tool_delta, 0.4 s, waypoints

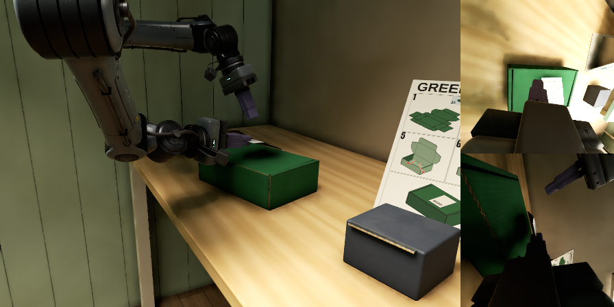R 30 196 798, 75 14 64, 11 -99 9, 0. L 56 158 931, 38 91 -15, 55 -36 -76, 0. Base. Camera 322, 0 28 96, 100 0 0

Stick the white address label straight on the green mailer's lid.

R499477498500500500499 L493556560500500500501 B500500500
